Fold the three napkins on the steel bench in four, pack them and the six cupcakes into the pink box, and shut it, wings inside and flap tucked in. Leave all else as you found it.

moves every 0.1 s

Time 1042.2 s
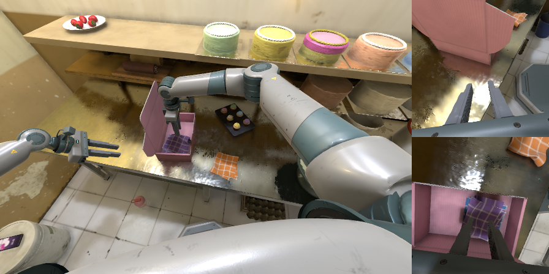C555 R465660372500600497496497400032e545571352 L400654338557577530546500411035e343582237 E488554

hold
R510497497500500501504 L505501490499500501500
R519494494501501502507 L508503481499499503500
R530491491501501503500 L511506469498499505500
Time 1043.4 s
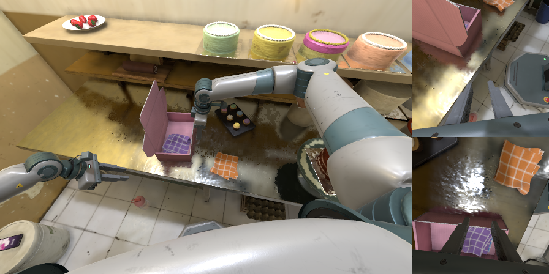C555 R495654364489599502491501400049e585567351 L415661312543587525550500414038e340579228 E488554

R547503489500503506500e553500483 L549512482496498506500
R549505489501503506500e556501479 L556512482496498506500
R550507488501503506504 L560511482497498506500
R549509487501503506500 L562510483497498505500
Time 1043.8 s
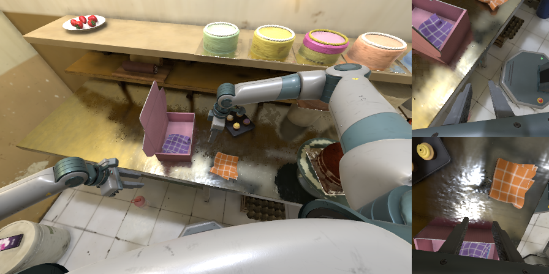C555 R511656361482598503487501401053e604567344 L432666307536591522552500415038e345591236 E488554

R549509488500503506503 L562508484498498504503
R546509490500502506500 L560505487498498503500e535548536
R543509490500502506500 L557503490499497501500e537544534
R538509491501502506500 L556501497500496500500e539542533
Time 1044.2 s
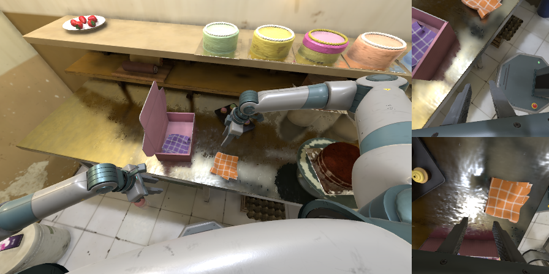C555 R526660358475597504485500401056e621569334 L452668302532593521554500416041e356608247 E488554

R534508492501502505504 L556500505502495498504e543541531
R527506493501501504500 L558499513503495497500e547539531
R522505494500501503500 L558499520503494496500e549537531
R517504495500500502500 L556499525503494495500e549532530
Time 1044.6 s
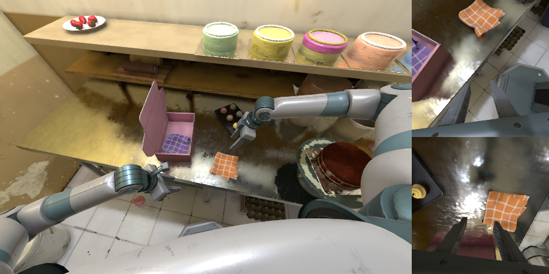C555 R536662356470595505483500401060e632569325 L471669306533591525559501420045e371622258 E488554

R513504495500500502500 L553500529503494495504
R511503496501500502500 L547499530503496496500
R509502496 L542499530503497497500
R509502496 L536499531
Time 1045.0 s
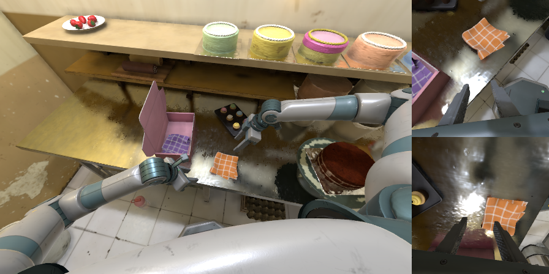C555 R540664354467594506483500402060e636569321 L488669316536589529564500423049e387630267 E488554

R507501496500500501500 L531500533501499499505
R505501497 L525500532
R503501498500500501500 L519500527
L512499516
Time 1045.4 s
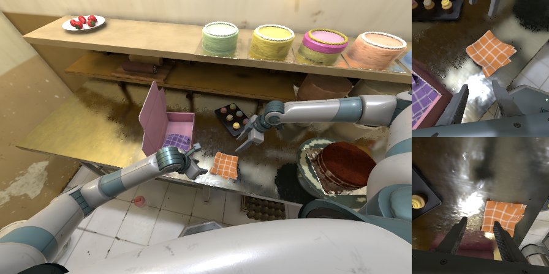C555 R543664354466594506483500402060e638569319 L497669327536588530564500424054e397631276 E488554

R501499498
L501498501
hold
hold
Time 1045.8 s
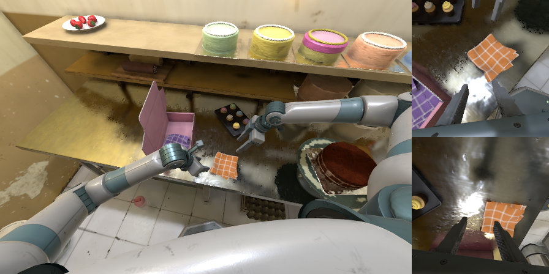C555 R543664354466594506483500402060e638569319 L499669329536588530565500424054e399631278 E488554

hold
hold
R498499499
R497499499 L497500498
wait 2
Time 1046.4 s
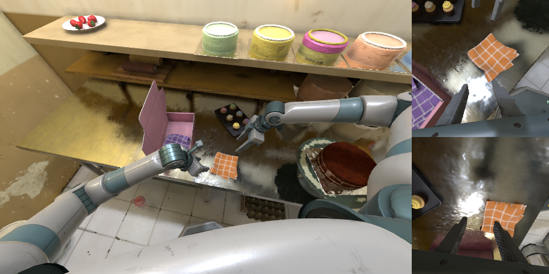C555 R543664354466594506483500402060e638569319 L498669329536588530565500424054e398631277 E488554

hold
hold
L505501506500500500497
L511503513500500500495
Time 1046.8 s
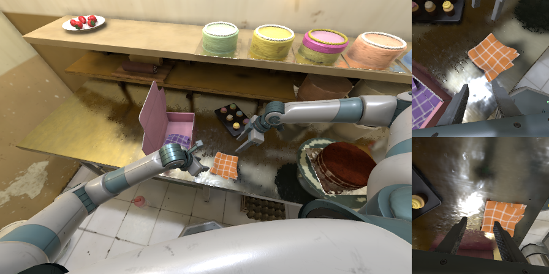C555 R543664354466594506483500402060e638569319 L499669330536588530565500424049e398631277 E488554

L519505522
L523506526
L526506530
L527507531501500500495
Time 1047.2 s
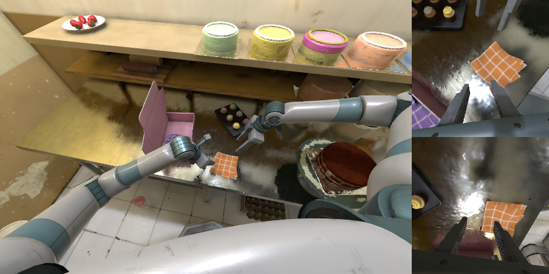C555 R543665354466594506483500402060e638569319 L507672339536588530565500424044e406631283 E488554

L525508529
L522510526
L518511522
L515513519
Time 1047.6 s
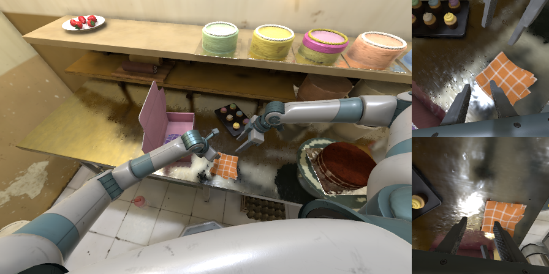C555 R542664353466594506483500402060e638569319 L514676348536588530565500424044e415630288 E488554

L513516516
L511517514500500500497
L509518511
L507517508
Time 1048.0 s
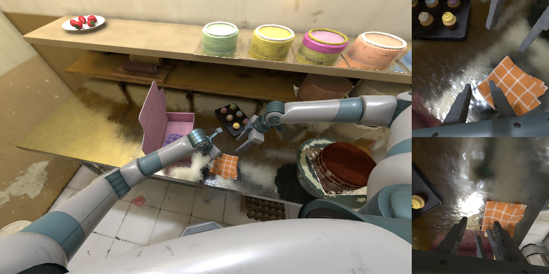C555 R542664353466594506483500402060e638569319 L518682354536588530564500423041e421630290 E488554

L504516505
L502514502
L501512501
L500509500
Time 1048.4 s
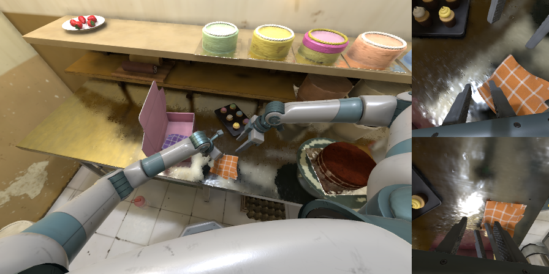C555 R542664353466594506483500402060e638569319 L519687355536588530564500424041e423631290 E488554

L500505500
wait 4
L499500499
L499500499500500500492
L500500498
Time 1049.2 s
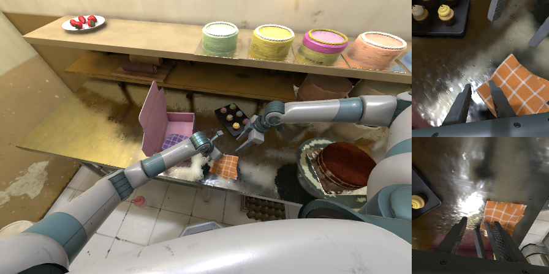C555 R542664354466594506483500402060e638569319 L519688355536588530564500424040e423632289 E488554

L501500497500500500486
L502500496
L502500496501500500492
L502500495
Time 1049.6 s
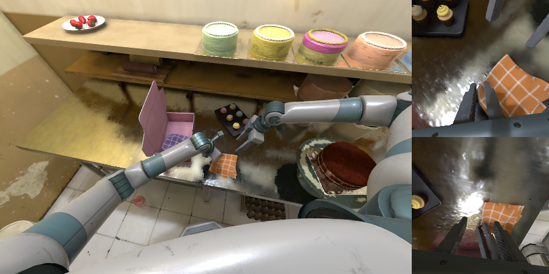C555 R542664354466594506483500402060e638569319 L520688354536588530564500424018e424632289 E488554

L502500495500500500494
L502500495
L502500496500500500495
L502500496
